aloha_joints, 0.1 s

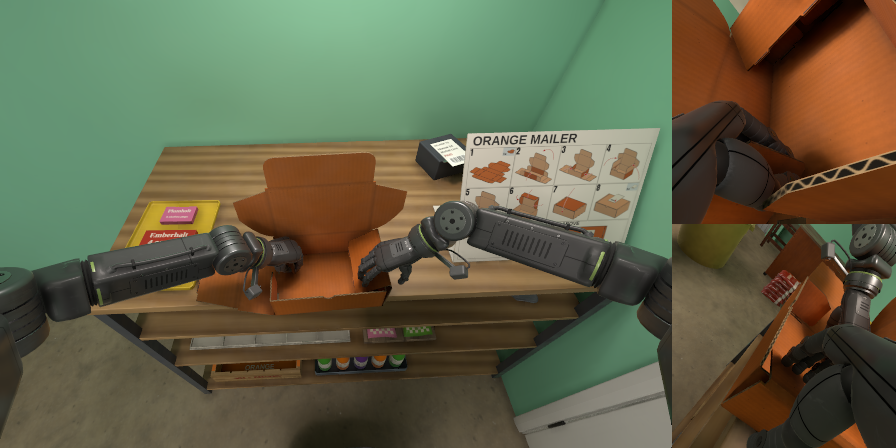R joints 58 50 -81 98 103 -50 -59, 450 -123 68, 0 7 -100, -2 100 7, 66, tips 13 4 105, 18 82 105, 3 84 105, -10 80 102, -23 70 92. L joints 61 40 -94 91 60 -27 -6, 523 80 15, 18 0 -98, -44 90 -8, 0, tips 11 -34 103, 17 -45 105, 3 -43 105, -11 -42 102, -23 -40 92. Torso joints 804. Base. Head -3 49. Camera 129 -5 631, 65 -3 -76, -5 -100 0
[1.072, 0.691, -1.647, 1.594, 1.053, -0.464, -0.096, 0.00, 0.011, -0.034, 0.103, 0.017, -0.045, 0.105, 0.003, -0.043, 0.105, -0.011, -0.042, 0.102, -0.023, -0.040, 0.092, 1.013, 0.872, -1.414, 1.710, 1.791, -0.879, -1.023, 0.82, 0.013, 0.004, 0.105, 0.018, 0.082, 0.105, 0.003, 0.084, 0.105, -0.010, 0.080, 0.102, -0.023, 0.070, 0.092, 0.804, 0.000, 0.000, 0.000, -0.052, 0.861]

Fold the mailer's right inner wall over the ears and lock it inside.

[1.070, 0.684, -1.654, 1.579, 1.066, -0.458, -0.110, 0.00, 0.013, -0.061, 0.089, 0.016, -0.024, 0.093, 0.004, -0.032, 0.099, -0.010, -0.042, 0.101, -0.023, -0.040, 0.092, 1.015, 0.850, -1.412, 1.690, 1.799, -0.901, -1.052, 0.78, 0.013, 0.006, 0.105, 0.017, 0.081, 0.106, 0.003, 0.083, 0.105, -0.010, 0.081, 0.102, -0.023, 0.065, 0.092, 0.803, 0.000, 0.000, 0.000, -0.051, 0.861]
